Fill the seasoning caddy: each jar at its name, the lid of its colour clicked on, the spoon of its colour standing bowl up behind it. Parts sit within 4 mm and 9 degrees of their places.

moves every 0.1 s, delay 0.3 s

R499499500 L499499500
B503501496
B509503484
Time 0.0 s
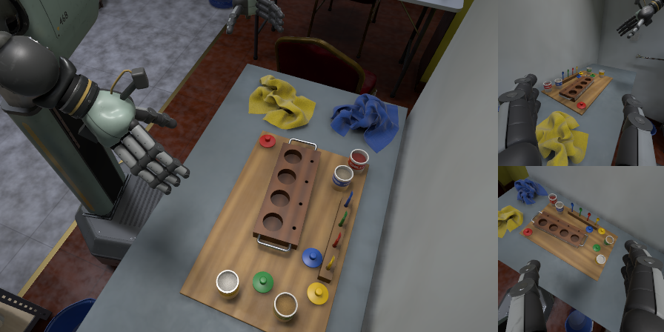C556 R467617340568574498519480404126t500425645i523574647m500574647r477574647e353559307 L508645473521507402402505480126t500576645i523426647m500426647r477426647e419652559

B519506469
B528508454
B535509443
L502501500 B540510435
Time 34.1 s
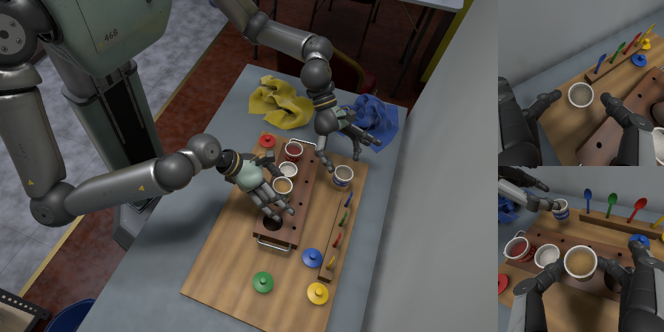C556 R522683361576565504505500400044t500468645i523578645m500530646r477578645e397666339 L566683380535565433411500454060t500540645i523397629m500462647r477397629e508662494

R498510500
R499506501
hold
hold
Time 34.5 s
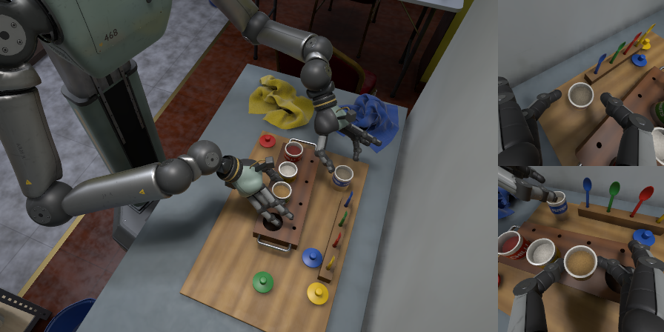C556 R522689361576565504505500400044t500468645i523578645m500530646r477578645e394666340 L565683380535565433411500454060t500540645i523397629m500462647r477397629e508662494

hold
R499499500t500507499m500490498 L500504499
Rt500501500m500499500 L500509497
Rt500499500m500501500 L500515495
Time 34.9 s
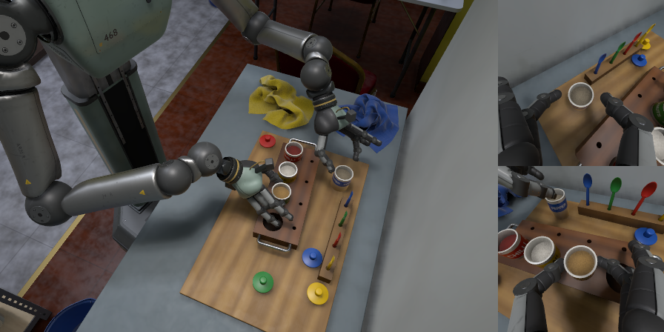C556 R522689362576565504505500400044t500468645i523578645m500529646r477578645e394666340 L565683380535565433411500454060t500540645i523397629m500462647r477397629e508662494

L501517494t500498500m500502500
R499499500t500499500m500501500 L501515495t500495500m500505500
Rt500499500 L500509497t500491500m500509500
Rt500497500m500503500 L500505499t500495500m500505500
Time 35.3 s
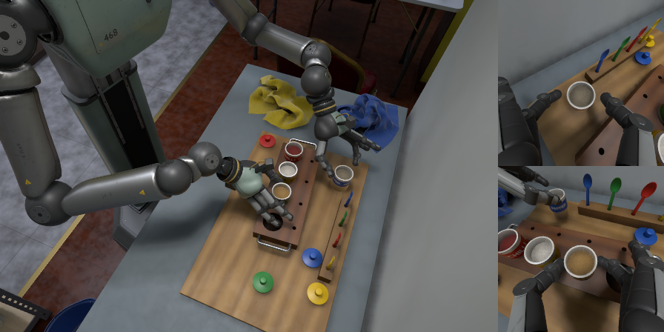C556 R522689362576565504505500400047t500467645i523578645m500531647r477578645e394666340 L566689378535566433411500454060t500540645i523397629m500462647r477397629e507663493

Rt500496500 L499502500t500495500m500505500
Rt500497500 Lt500499500m500502500
Rt500499500i500510495r500510495 Lt500494499i500502501m500509498r500502501
Ri500516491r500517490 Lt500490498i500505504m500517496r500505504
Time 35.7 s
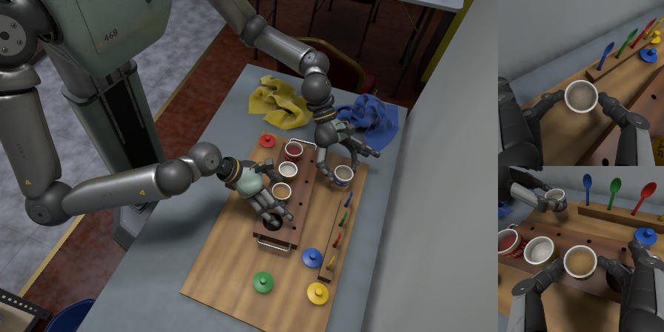C556 R522689361576565504505500400051t500464645i523578645m500533647r477578645e394666340 L567692377535565433411500454048t500534645i523397629m500468647r477397629e506664493

Ri500516490m500501500r500517489 Lt500487497i500506505m500520494r500506505
Ri500513491r500514490 L499499500t500487497i500506505r500506505
Ri500511492r500510492 Lt500486497i500506505m500520495r500506505
R499498500i500508494 L499498500i500506505r500506505
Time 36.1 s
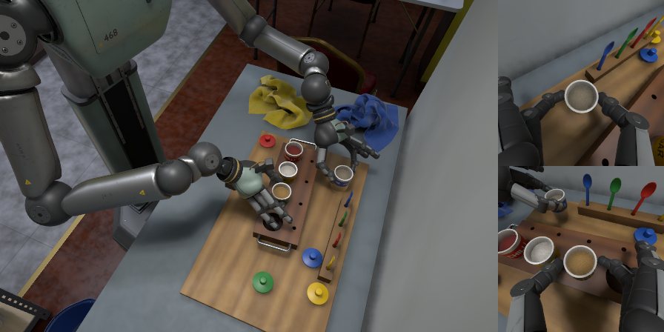C556 R522689361576565504505500400054t500463645i523591638m500534646r477592638e394666340 L567692377535565433411500454045t500533645i523401632m500470646r477401632e506664493

R497492500i500505496r500504497 L499492500i500507505r500507505
R496486498 L498484498i500507504r500507504
R498481489500499499500r500501499e506493490 L491476488500504500500i500504502r500504503
R501480477t500502500m500498500 L483472477500507500500i500504502m500521494r500504503
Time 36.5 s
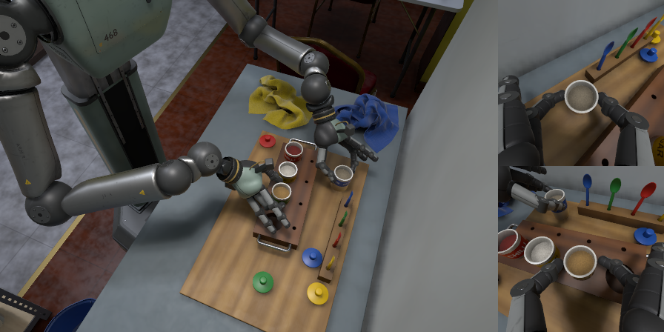C556 R522687361576565504505500400054t500463645i523602630m500535646r477602630e394666340 L567690377535565433411500454044t500532645i523409639m500470646r477409639e506664492

R507487463500497500500t500505500m500495500 L475473468500510500500i500506503r500505503
R512496453500496500500t500509500m500492500 L469477465500512500500i500507504r500501500
R515499449500497499500t500511500m500489500 L464484465500513500500e508495472
R515500450499497499500t500502500m500497500 L461490467500513500500i500505502r500500499e504496475
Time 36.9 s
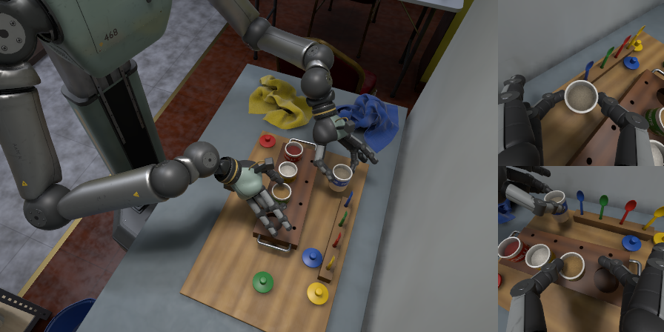C556 R524681349576565506508500400049t500465645i523602630m500532647r477600631e397663334 L558680366527565429407500464044t500532645i523416642m500470646r477415643e510662484

R515501449499496500500t500507499i500499501m500491498r500501499 L457495469500513500500i500503501r500504502e500499476
R514504451499496500500t500502500i500500499m500499500r500503497 L457498471500513500500
R514508452499497499500r500503497 L457499472500512500500i500501500r500506503
R513511453499497499500t500505499i500499500m500494499r500502498 L459499475499511500500
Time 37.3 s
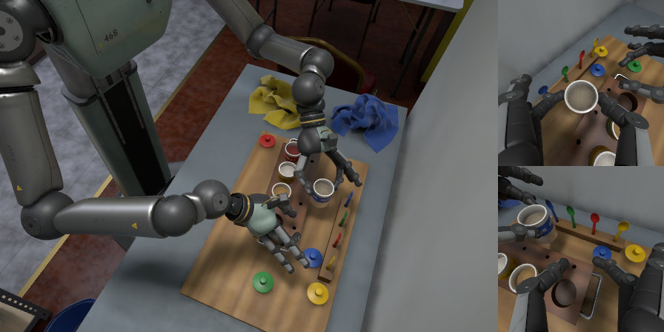C556 R531682327576565510513500401033t500473645i523602630m500524646r477600632e402656327 L541677352513566426401500483044t500532645i523422645m500470646r477416642e511661473

R511513461499497500500t500501500i500503498m500500501r500503497 L464503487499510500500
R509513469499498500500t500502500m500498500 L470506498500509501500
R507510478t500506499i500503498m500492498r500502498 L478507504500506501500
R505507484500499500500t500501500i500503497m500499500r500504497 L486507505500504500500
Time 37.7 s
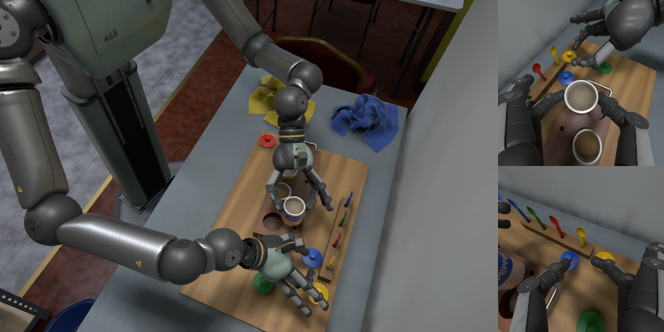C556 R536687310576564513518499402028t500476645i523598633m500521646r477599632e410649322 L526677343503565424400501497044t500532645i523423645m500470646r477421645e508662465

R502505490m500501500r500503498 L493507504
R501503494i500502498r500504496 L498506502
R501502497499500500500m500503501r500502498 L499504502
hold
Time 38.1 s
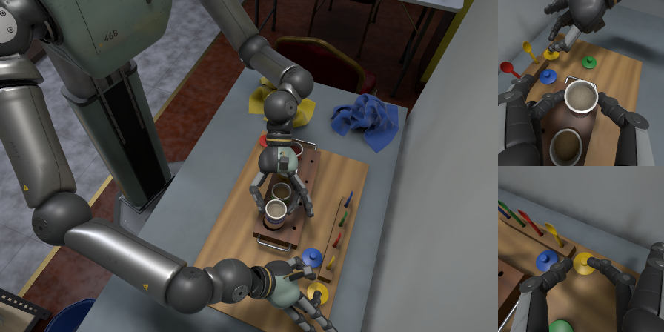C556 R539690302575564515520499402023t500478644i523601630m500519646r477601631e415646321 L519681344497566425400500504044t500532645i523423645m500470646r477421645e506664467

R499499500r500504496
hold
hold
Rr500502498
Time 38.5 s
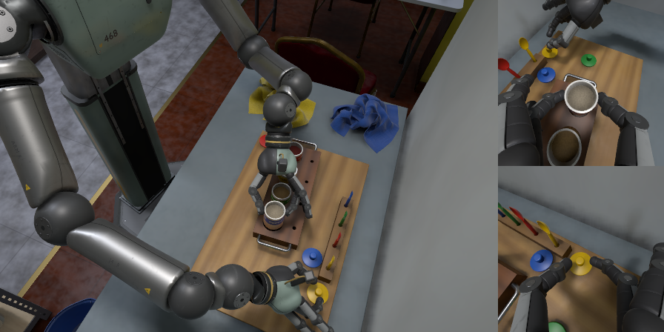C556 R539691301575564514520499402027t500477644i523602629m500522647r477600632e416645321 L519682344497566425400500504044t500532645i523422645m500470646r477421645e506664467

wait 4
L500499502
hold
hold
hold
L499502502
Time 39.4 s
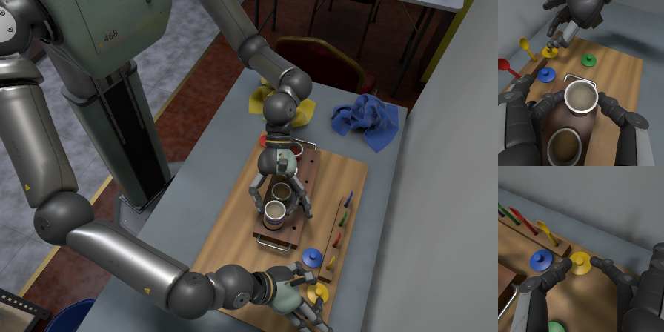C556 R539691300575564514520498402027t500477644i523602629m500522647r477599632e416645321 L519682344497566425400500504044t500532645i523422645m500470646r477421645e506664467

L499506503
L499508502
L499508501499500500500
L499511501
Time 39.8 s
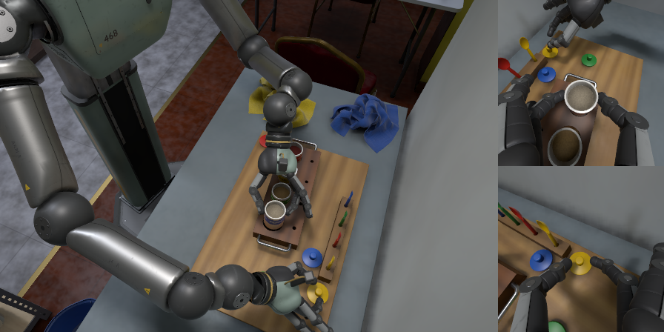C556 R539691300575564514520499402027t500477644i523602629m500522647r477599632e416645321 L519683345497566425400500504044t500532645i523422645m500470646r477421645e505665468

L500513502
L500510502
L499505501
hold
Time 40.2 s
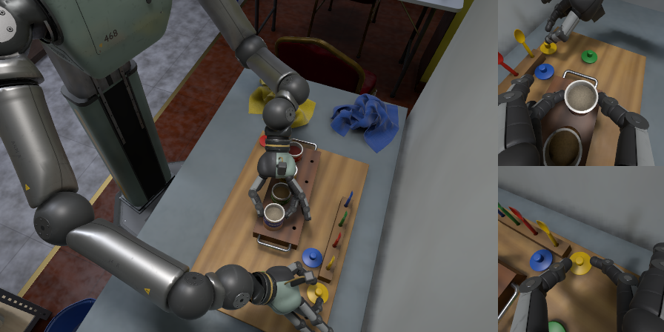C556 R539691300575564514520498402027t500477644i523602629m500522647r477599632e416645321 L519689345497565424400500504044t500532645i523422645m500470646r477421645e503666470

hold
hold
R502506504 Lt500493499m500511498
R504512506t500501500m500498500 Lt500499500m500501500
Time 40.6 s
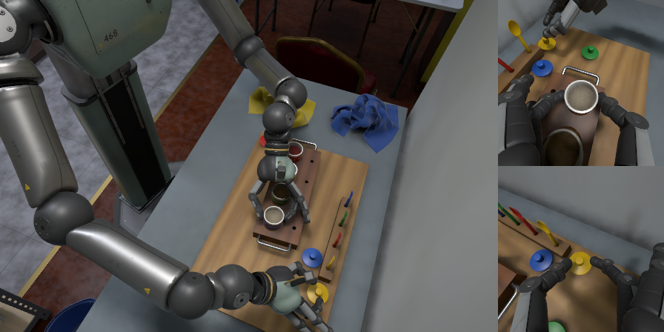C556 R539691300575564514520498402027t500477644i523602629m500522647r477599632e416645321 L519690345497565424400500504044t500532645i523422645m500470646r477421645e503666470

R505515506t500504500m500495500 Lt500501500m500499500
R505514504m500495500
R503510502t500504501m500495500 L500499501t500501500m500499500
R501504501t500504501m500495500 Lt500501500i500498499m500499500r500498499
Rt500504500m500495500 Lt500503500m500497500
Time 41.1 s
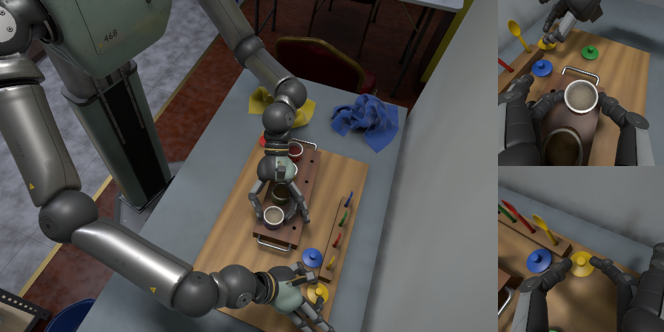C556 R541697302575564515520499402023t500479644i523602629m500519647r477599632e419646323 L519690345497565424400500504048t500533645i523422645m500468647r477421645e503666470

Rt500505500m500494500 Lt500504500
Rt500506500m500499500 Lt500503500
Rt500503500m500500499 Lt500501500i500490495r500490494
Rt500509496i500498502m500483493r500502498 Li500484491r500485491
